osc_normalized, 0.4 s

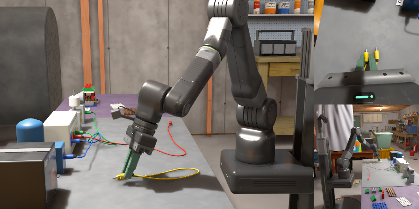R 507 398 792, 35 14 -93, 37 -93 0, 13. Base. Camera 421 1417 1189, 0 -98 -20, -100 0 -1

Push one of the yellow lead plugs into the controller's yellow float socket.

[0.114, -0.347, 0.304, 0.000, 0.000, -0.079, 0.99, 0.000, 0.000, 0.000]
